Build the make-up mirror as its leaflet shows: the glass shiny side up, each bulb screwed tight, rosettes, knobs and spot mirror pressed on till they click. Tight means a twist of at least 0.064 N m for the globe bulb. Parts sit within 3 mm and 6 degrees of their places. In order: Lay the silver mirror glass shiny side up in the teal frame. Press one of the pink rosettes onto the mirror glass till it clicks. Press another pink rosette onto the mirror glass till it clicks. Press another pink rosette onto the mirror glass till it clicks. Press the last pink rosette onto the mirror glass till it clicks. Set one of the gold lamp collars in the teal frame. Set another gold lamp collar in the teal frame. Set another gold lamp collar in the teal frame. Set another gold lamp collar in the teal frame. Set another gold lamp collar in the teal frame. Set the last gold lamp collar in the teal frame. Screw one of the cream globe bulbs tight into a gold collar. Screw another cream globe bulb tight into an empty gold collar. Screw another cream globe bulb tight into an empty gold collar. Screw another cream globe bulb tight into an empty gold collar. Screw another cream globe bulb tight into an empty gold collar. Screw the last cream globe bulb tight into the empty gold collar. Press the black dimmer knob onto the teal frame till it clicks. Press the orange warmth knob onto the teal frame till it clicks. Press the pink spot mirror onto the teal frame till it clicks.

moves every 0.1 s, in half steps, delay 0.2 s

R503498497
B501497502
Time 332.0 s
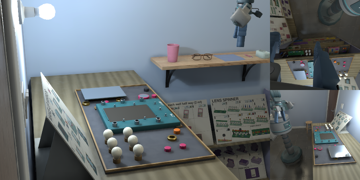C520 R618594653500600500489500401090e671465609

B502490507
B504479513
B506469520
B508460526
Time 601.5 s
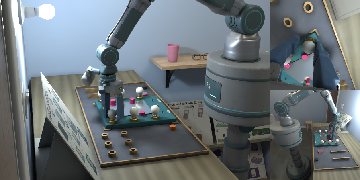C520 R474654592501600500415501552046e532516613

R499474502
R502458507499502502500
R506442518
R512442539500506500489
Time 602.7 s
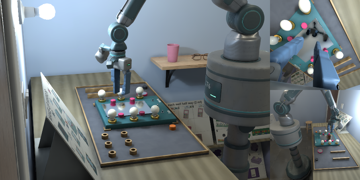C520 R484638622500600500425500566035e540496632

R535494599502518501500
R535494599503518500500
R535496599501516498500
R535498599501516498500
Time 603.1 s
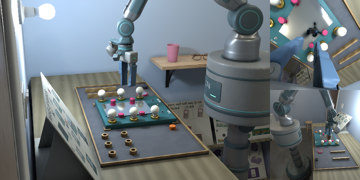C520 R491636644499600499435500576035e543492644

R537500600503518500500
R537502600503518500500
R537504600503516500500
R535504599503516500500
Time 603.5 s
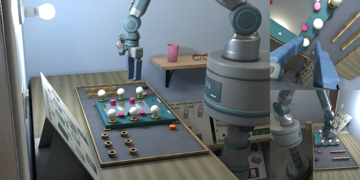C520 R498636666500600499445500583035e546490658

R535506599501518498500
R535508599501518498500
R535510599502518501500
R534514593502516501500
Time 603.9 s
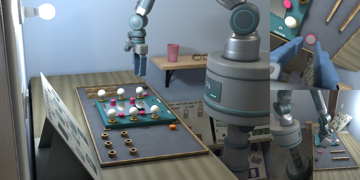C520 R505638687500600499456501590035e549490671

R532522584503514500500
R523536563503510500500
R513550537503506500500
R507552516503504500500
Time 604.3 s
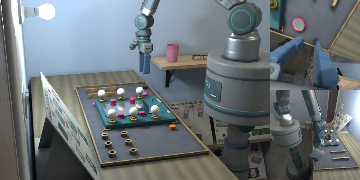C520 R513642708500600499468501595035e552494685

R505542504
R503524500
hold
R503498497500500500500
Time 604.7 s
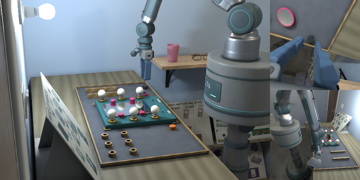C520 R514653713500600500471500596035e548502691

R503498497
hold
hold
hold
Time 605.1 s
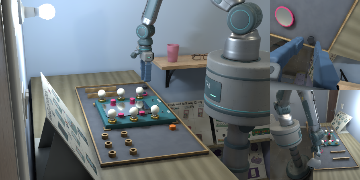C520 R514654713500600500471500596035e548503691

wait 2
R503506497
R503516497500502500500
R501528498500506500500
R501534498500508500500
R503534497
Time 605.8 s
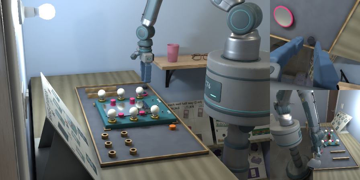C520 R514656713500600500471500596035e547504691

R501526498502502501500
R501516498
R501506498
hold
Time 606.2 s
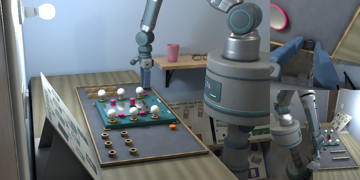C520 R514663713501600500475500597035e543510693

R501498498499500502481
hold
R503498500
hold
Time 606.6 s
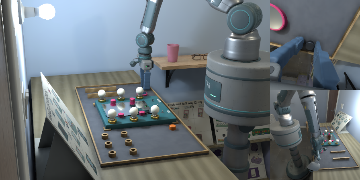C520 R514664713500600500475500597035e543511694

R504496498
R504482498500500500491
R501462498
R501432498
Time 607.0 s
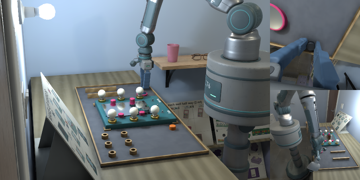C520 R514664713500600500475500597024e543511694

R504412495
R505410481500494500500
R509422461501486498500
R511444434501474498500
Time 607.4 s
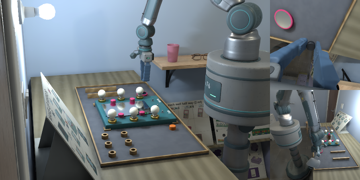C520 R514652713499600500475500597024e549501690

R511464411498466499500
R514478398498460499500
R518482393498458499500
R518486390497458500500
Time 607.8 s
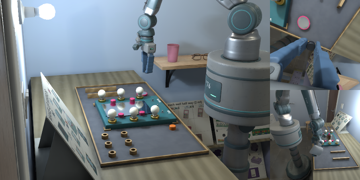C520 R516639699500600501459499591024e553489679

R518490390497458500500
R518494390497458500500
R516496389497458500500
R516498389500458500500
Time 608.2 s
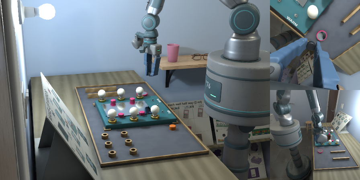C520 R519636676500600501432499573024e554484665

R516500389500456500500
R516504389497456500500
R518508390496458499500
R518512390497458500500
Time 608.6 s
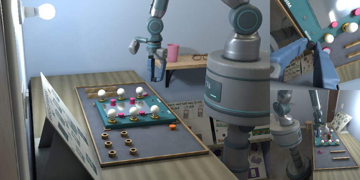C520 R522636653500600502412499547024e554482649

R517516392497458500500
R516522399498462499500
R514530411498466499500
R511544436497476500500
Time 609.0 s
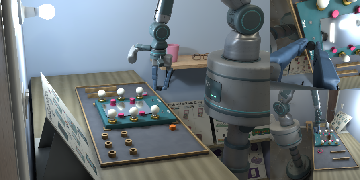C520 R526639629500600501401500517024e553483633

R507554464497486500500
R501548486
R500534497
R503516503
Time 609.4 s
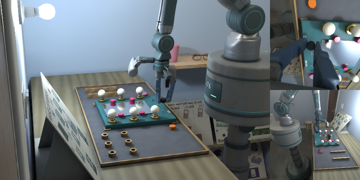C520 R528648615500600501400500498024e548491621

R503504503
hold
hold
hold
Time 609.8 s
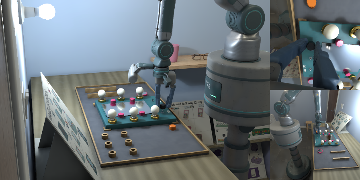C520 R528653615500600500400500498024e544495620

hold
hold
R502498501
hold
hold
R502498501
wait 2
R502500501
R503504503
R503508505499500502500
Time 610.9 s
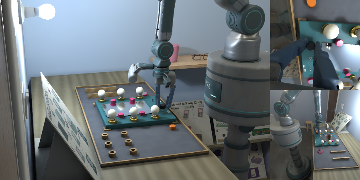C520 R528653615500600500400500498024e544495620

R503508505
R502508504
R502508501
R502510501
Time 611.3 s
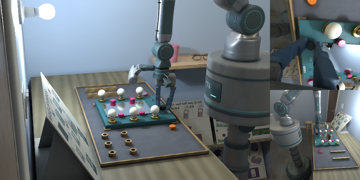C520 R528655616500600500400500498024e543497620

R502510501
R502510501
R502508501
R502510501
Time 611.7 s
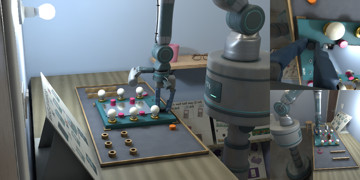C520 R528658616500600500400500498024e541499620

R502514501
R502518501
R502522501
R502498501
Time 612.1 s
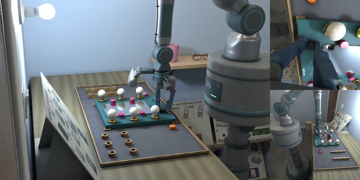C520 R528658616500600500400500498024e540500620

hold
hold
hold
hold
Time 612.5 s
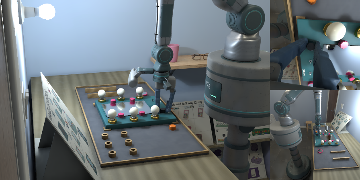C520 R528658616500600500400500498024e540500620

hold
R502498501500500500510
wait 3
R502498501
R499496502
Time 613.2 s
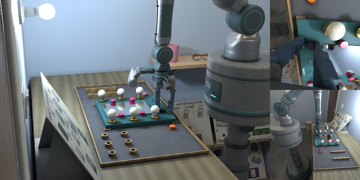C520 R528658616500600500400500498034e540499620

R497488500
R497474500
R501454498
R505432494
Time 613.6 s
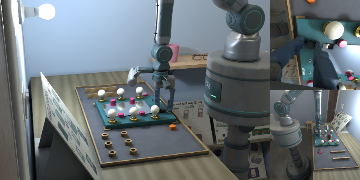C520 R527657616500600500400500498034e541499620

R511428478
R516440456
R520462431
R527484414
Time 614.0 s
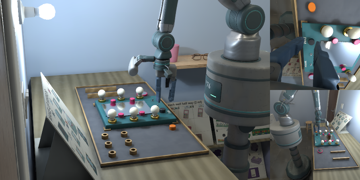C520 R528643612500600500400500498034e550488621

R530504411
R525520419
R520536441
R512552466
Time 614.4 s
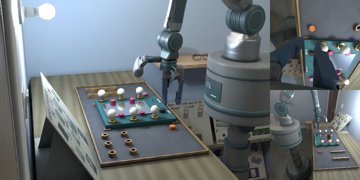C520 R534641594500600501400500498034e558486611

R507554485
R503542497
R503522503
R502508504
